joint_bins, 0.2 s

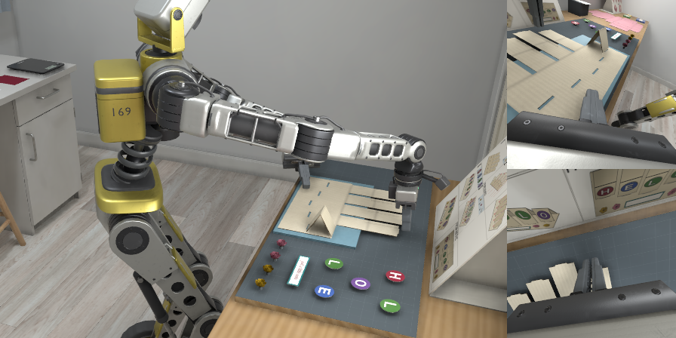R joints 82 31 -98 47 -92 72 -129, 604 -313 48, 9 -6 -99, -55 -84 0, 4. L joints 45 27 -65 78 -66 55 -80, 435 -34 40, -13 -89 -44, -99 15 -1, 0. Torso joints 390. Base. Camera -120 -1441 817, 24 86 -44, 97 -26 3

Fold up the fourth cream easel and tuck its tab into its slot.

123 125 129 120 130 126 123 16 128 128 128 128 128 128 128 0 128 128 128 128
